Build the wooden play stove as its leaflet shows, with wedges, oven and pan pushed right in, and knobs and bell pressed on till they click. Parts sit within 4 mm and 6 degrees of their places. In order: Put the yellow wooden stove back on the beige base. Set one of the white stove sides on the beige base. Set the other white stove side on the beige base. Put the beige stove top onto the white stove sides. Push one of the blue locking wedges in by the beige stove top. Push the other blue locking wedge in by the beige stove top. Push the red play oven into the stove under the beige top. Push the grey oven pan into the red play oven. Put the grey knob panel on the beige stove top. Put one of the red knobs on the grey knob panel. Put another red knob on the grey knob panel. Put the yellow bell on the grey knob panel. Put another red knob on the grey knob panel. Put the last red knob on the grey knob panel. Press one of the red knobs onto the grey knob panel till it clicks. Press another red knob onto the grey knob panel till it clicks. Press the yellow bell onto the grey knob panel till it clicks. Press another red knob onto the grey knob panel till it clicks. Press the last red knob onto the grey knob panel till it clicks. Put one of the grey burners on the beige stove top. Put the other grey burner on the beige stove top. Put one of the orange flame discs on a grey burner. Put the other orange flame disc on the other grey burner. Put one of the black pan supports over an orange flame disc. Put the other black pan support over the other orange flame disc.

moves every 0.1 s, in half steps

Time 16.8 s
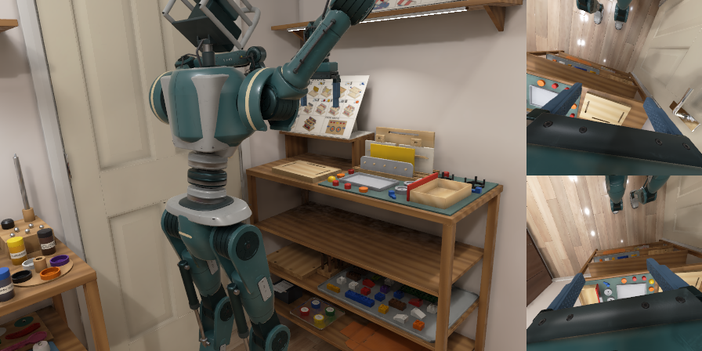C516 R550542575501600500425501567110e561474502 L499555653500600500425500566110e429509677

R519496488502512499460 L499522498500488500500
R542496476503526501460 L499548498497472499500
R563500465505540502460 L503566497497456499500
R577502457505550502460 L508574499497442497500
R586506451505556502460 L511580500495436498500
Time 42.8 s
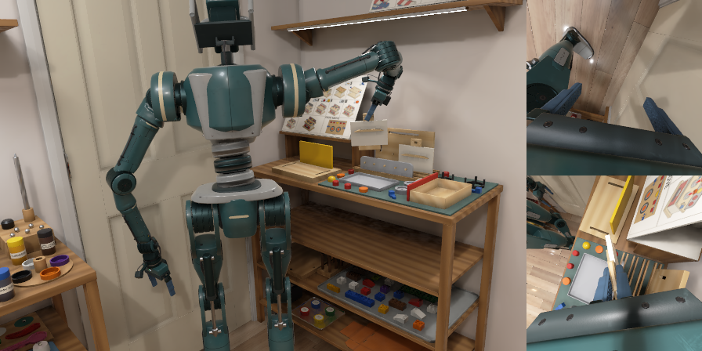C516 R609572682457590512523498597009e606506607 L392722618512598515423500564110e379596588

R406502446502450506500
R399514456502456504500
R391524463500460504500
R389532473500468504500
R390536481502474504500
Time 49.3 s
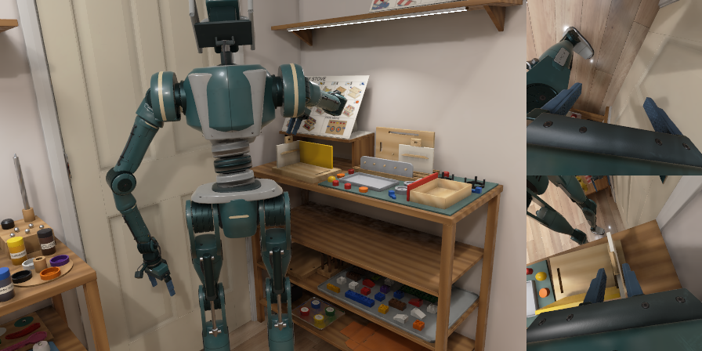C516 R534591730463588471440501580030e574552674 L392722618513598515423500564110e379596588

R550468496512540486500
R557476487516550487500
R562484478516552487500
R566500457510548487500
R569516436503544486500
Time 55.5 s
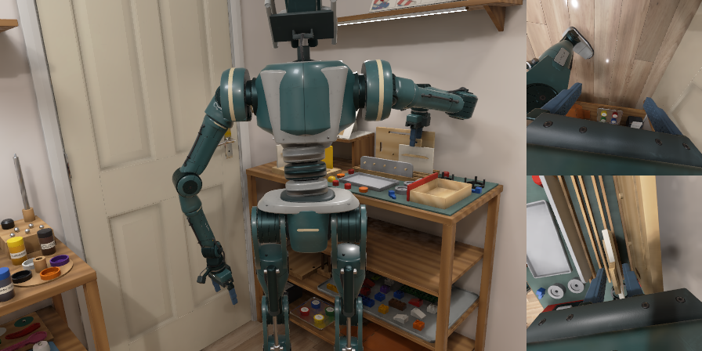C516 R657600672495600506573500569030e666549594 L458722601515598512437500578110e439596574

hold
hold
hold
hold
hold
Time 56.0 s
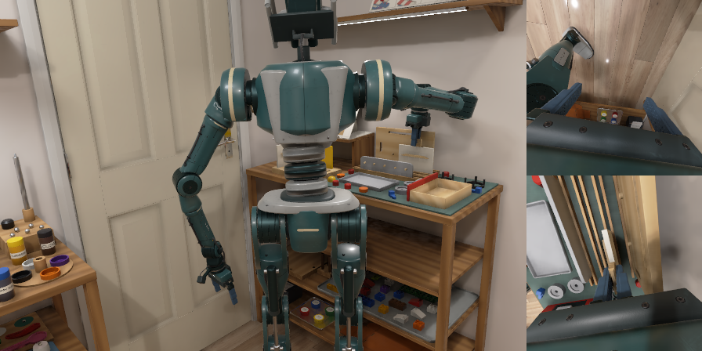C516 R657600672495600506573499569009e666549594 L458722601515598512437500578110e439596574

hold
hold
R500478500
R500454500
R488436498501504502500
R474430496501508502500
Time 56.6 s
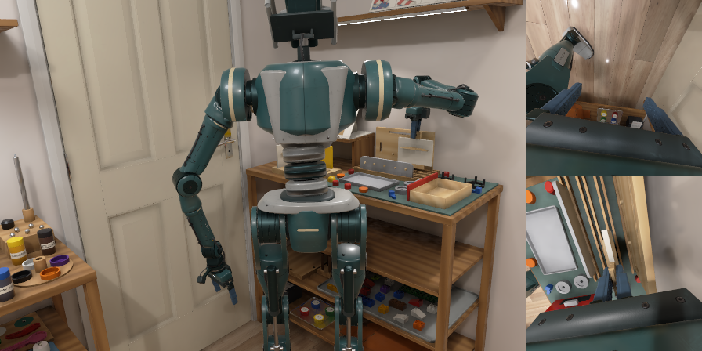C516 R656590671494600507574500567009e666547594 L458722601515598512437500578110e439596574

R449424493502518506500
R424426489501526508500
R405434486500530511500
R397444487501534513500
R391452487501536513500
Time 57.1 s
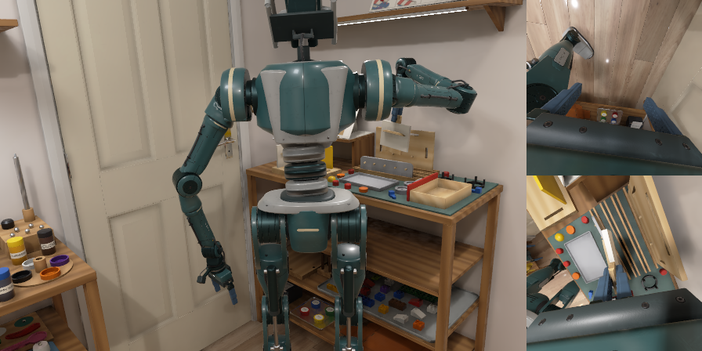C516 R633572669488599511589505545009e665544597 L458722601515598512437500578110e439596574

R388460486501536513500
R384470488499536513500
R383482491497538512500
R387500495496538510500
R389518499495536509500
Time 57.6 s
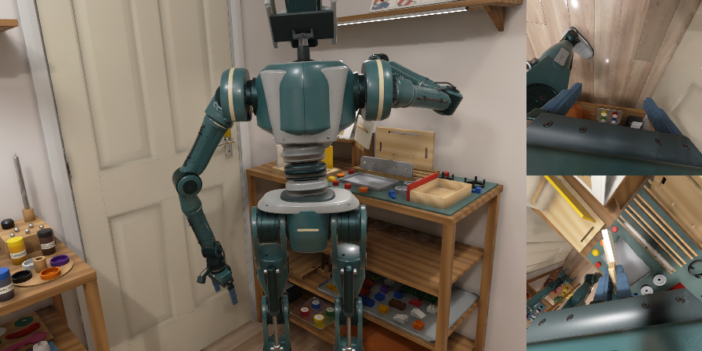C516 R605567667483597515598514516009e659546608 L458722601515598512437500578110e439596574

R390534503493538505500
R394542506492542501500e448506563
R404542508490548498500e444498563
R408540508487554495500e435492567
R416534512488558492500e431486564
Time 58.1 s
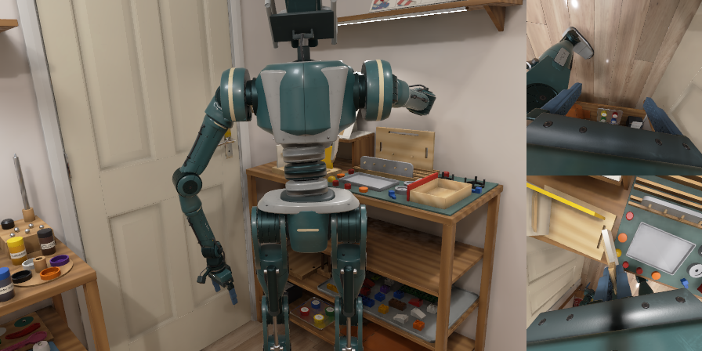C516 R575579668492599512594512469009e644548625 L458722601515598512437500578110e439596574

R426528516489560489500e428470561
R439528519491560489500e431464553
R452528525493554488500e434470543
R471534540495546489500e441490531
R489540552496538491500
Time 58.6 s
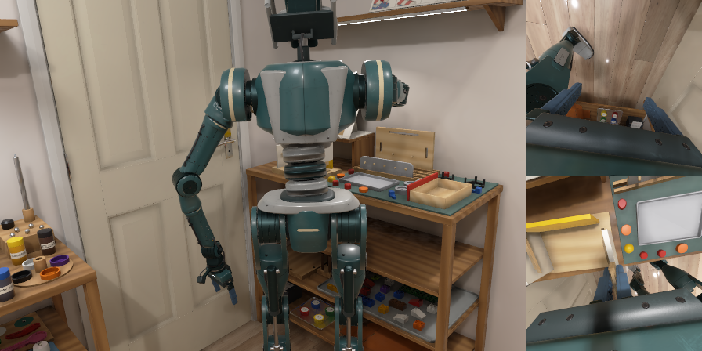C516 R563586675507600507571500430009e625542638 L458722601515598512437500578110e439596574

R509540553498522496500
R520532543502508499500
R517518525
R508506508500500500500
R501500502
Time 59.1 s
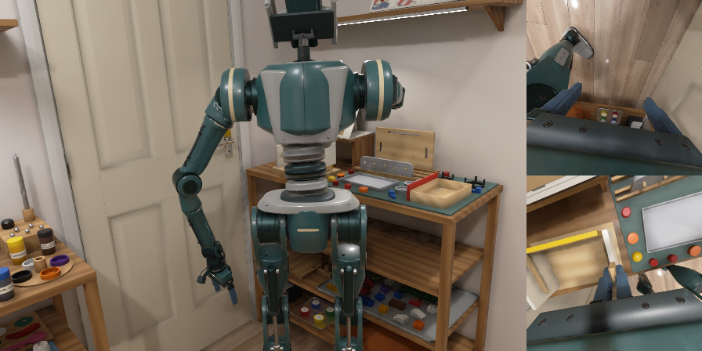C516 R566593684510599505563498423009e622544639 L458722601515598512437500578110e439596574

hold
hold
R500500504
R499502509
R498502512
R498502512
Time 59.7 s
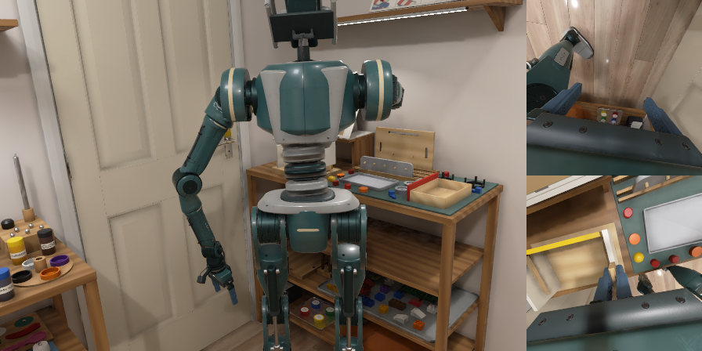C516 R565594686510599505563498423009e621544640 L458722601515598512437500578110e439596574

R499504509503498501500
R499506509
R500508504
R499510503
R498512501
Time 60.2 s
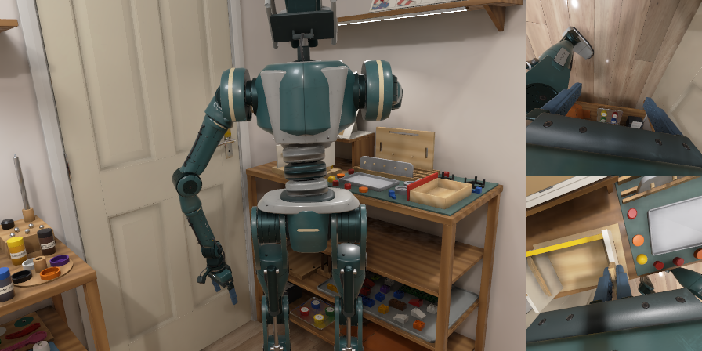C516 R565596688509599506564499423009e621545640 L458722601515598512437500578110e439596574

R500510500
R499512498
R497518499
R498512501
R498510501
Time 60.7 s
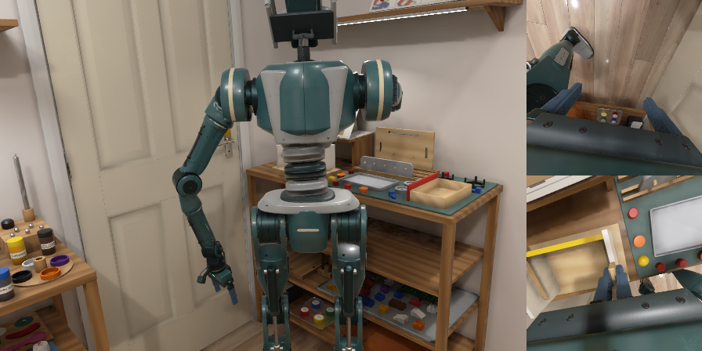C516 R565599688510599506564499423009e620546640 L458722601515598512437500578110e439597574

R499510498
R499510498
hold
R498502501
hold
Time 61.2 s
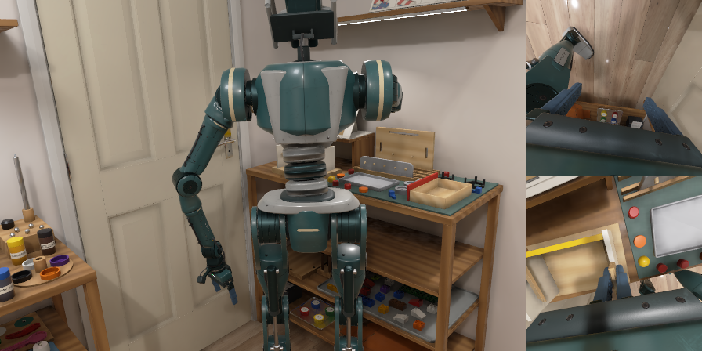C516 R566601688509599507564499423009e620547639 L458722601515598512437500578110e439596574

hold
R498502501500500500514
R498500501
hold
hold
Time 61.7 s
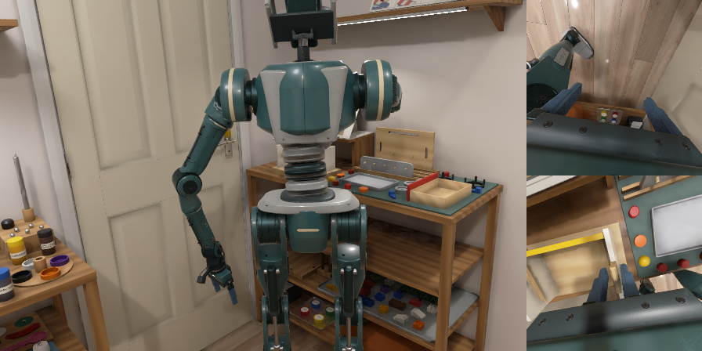C516 R565601688510599506564499423023e620547640 L458722601515598512437500578110e439597574

hold
hold
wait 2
R499478498500500500533
R498456496
R500446496501502502500
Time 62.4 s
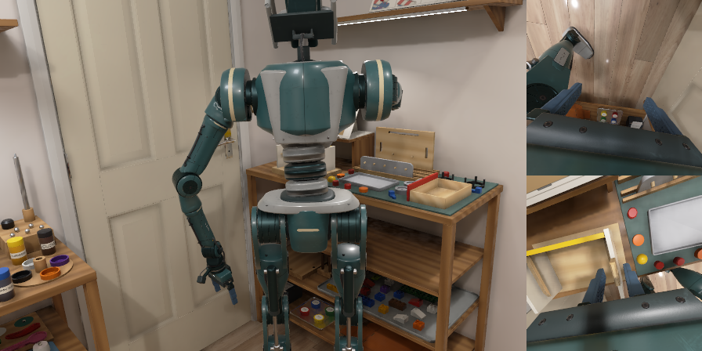C516 R565595687509599507564499423037e620545640 L458722601515598512437500578110e439596574

R505450491502504506500
R526460480507514517500
R552472469511524530500
R570480460511530541500
R577484457510532546500
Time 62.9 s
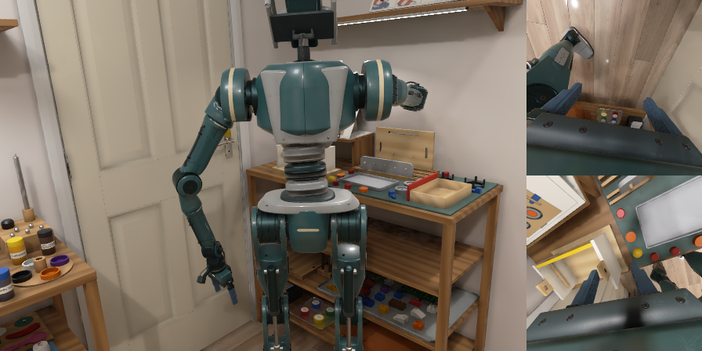C516 R576586680486598515546520413056e639545630 L458722601515598512437500578110e439596574

R579486456509534548500
R579490456507532547500
R585492455502530547500
R592494457502528545500
R598496459500524541500
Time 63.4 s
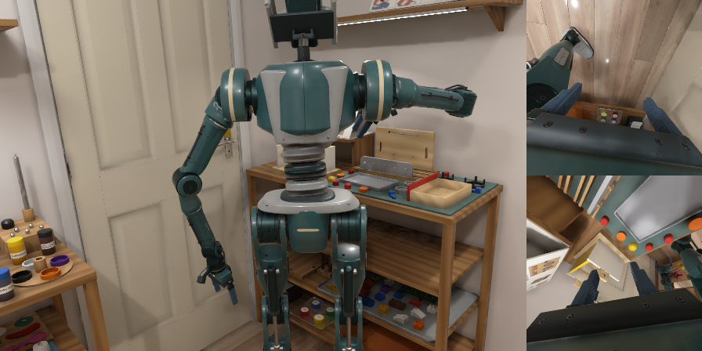C516 R599584668453584528507536407056e666547595 L458722601515598512437500578110e439596574

R602500459500520537500
R606504462501518532500
R611506464499516529500
R611510469499512522500
R613514470501512519500
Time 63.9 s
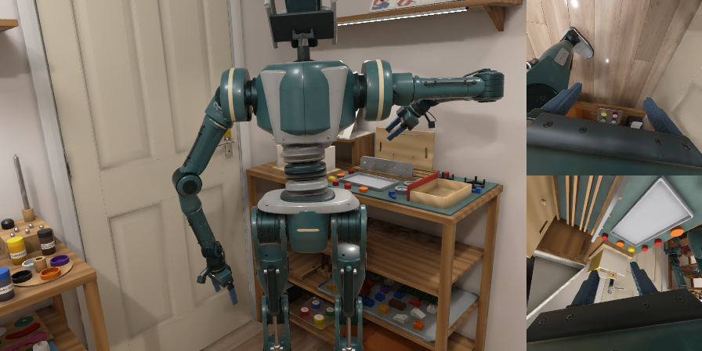C516 R626585659439570536486535407056e672533566 L458722601515598512437500578110e439596574

R611516475502514521500
R611518481504518524500
R608520489506520530500
R602522496506524534500
R591520505506526541500
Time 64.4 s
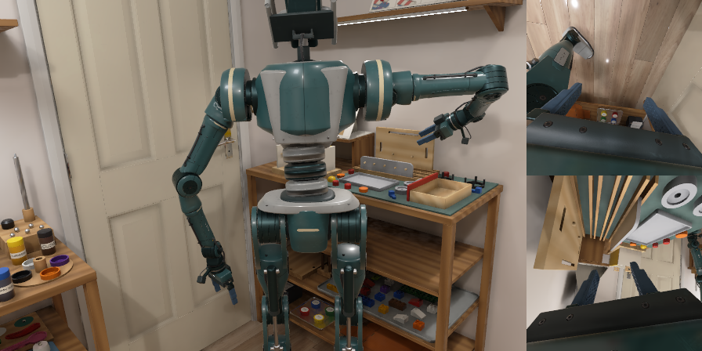C516 R658590654431550552458531415056e672529562 L458722601515598512437500578110e439596574

R580520514508528544500
R571520520508526551500
R564520523509524553500
R557518526507520553500e485578563
R548516527508516549500
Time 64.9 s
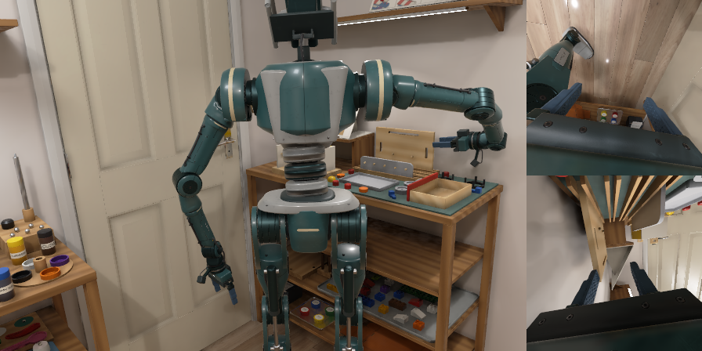C516 R675595659429512570431509428056e670546574 L458722601515598512437500578110e439596574

R524510531506510534500
R501508528502504521500
R494500518
hold
R500502504501498502500
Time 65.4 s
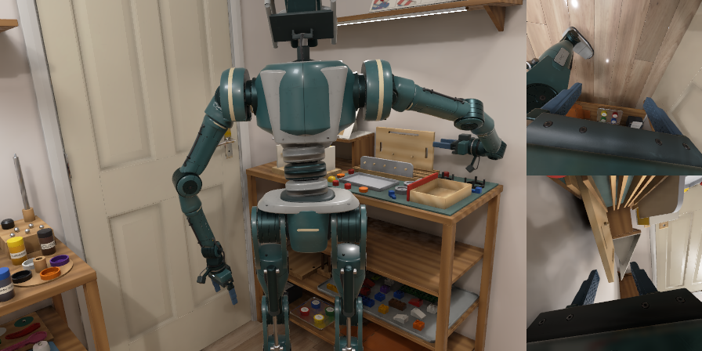C516 R677596663432502573427502432056e667555582 L458722601515598512437500578110e439596574

hold
hold
R485500515
R470500526
R462498533501494502500
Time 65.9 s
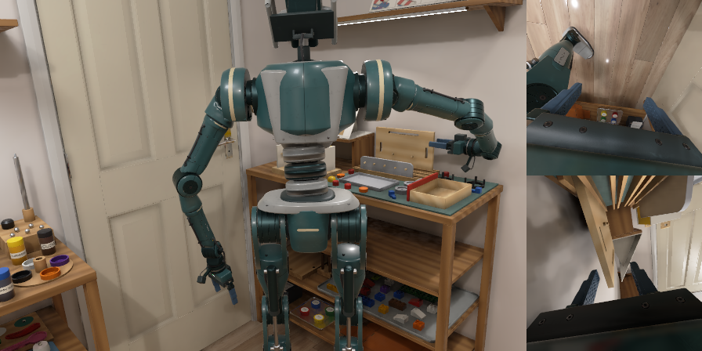C516 R673597667431501573427501431056e667555582 L458722601515598512437500578110e439596574

R463498531
R466498532
R467500531
R471500529
R476500525
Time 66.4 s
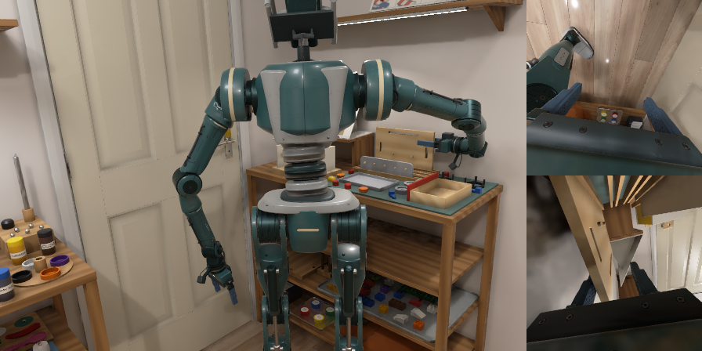C516 R664596676430501572428501430056e666556584 L458722601515598512437500578110e439596574

R485500515
hold
hold
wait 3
R502500499
hold
